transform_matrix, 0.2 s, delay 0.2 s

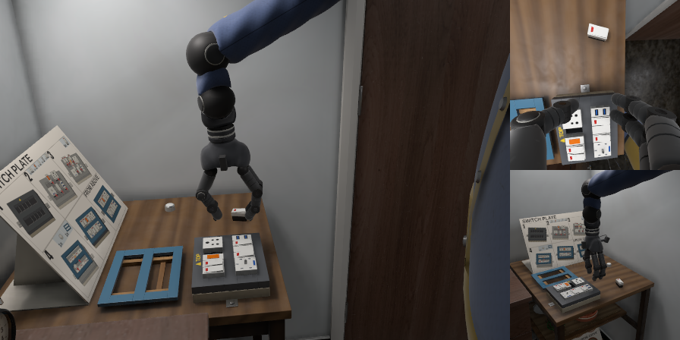R 648 -393 105, -7 -5 -100, -90 -43 9, 54, tips 0 -39 177, 15 37 178, -15 37 179. Base. Camera 195 372 567, 42 -82 -38, -89 -45 -3
matrix: 0.429 -0.900 -0.073 0.648 -0.903 -0.427 -0.046 -0.393 0.010 0.086 -0.996 0.105; gripper: 0.054; thumb: 0.000 -0.039 0.177; index: 0.015 0.037 0.178; middle: -0.015 0.037 0.179
base: 0.000 0.000 0.000

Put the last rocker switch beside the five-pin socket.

matrix: 0.346 -0.938 -0.024 0.690 -0.938 -0.346 -0.014 -0.483 0.005 0.027 -1.000 0.085; gripper: 0.053; index: 0.015 0.037 0.179
base: 0.000 0.000 -0.001
